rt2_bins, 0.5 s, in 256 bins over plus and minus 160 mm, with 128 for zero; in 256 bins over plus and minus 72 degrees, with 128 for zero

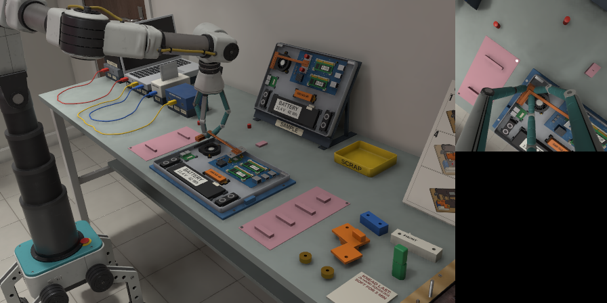R 427 -499 52, -4 14 -99, 14 -98 -14, 12, tips 0 -17 199, 9 7 198, -8 6 197. Base. Camera -231 -1670 680, 46 76 -46, 83 -56 -8

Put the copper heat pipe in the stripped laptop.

0 128 128 127 128 129 128 255 128 128 128 128 128 128 128 128 128 128 128 128
